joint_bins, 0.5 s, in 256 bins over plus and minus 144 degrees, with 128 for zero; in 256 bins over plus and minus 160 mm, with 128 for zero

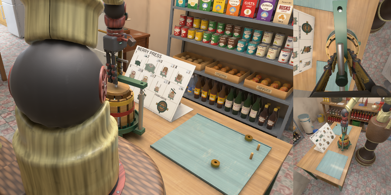R joints -36 26 28 84 0 41 -59, 535 362 263, 0 0 -100, -100 -8 0, 31. Torso joints 396. Base. Camera -144 -268 678, 72 50 -48, 59 -81 4

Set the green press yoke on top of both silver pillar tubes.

128 128 128 128 128 127 128 1 128 128 128 128
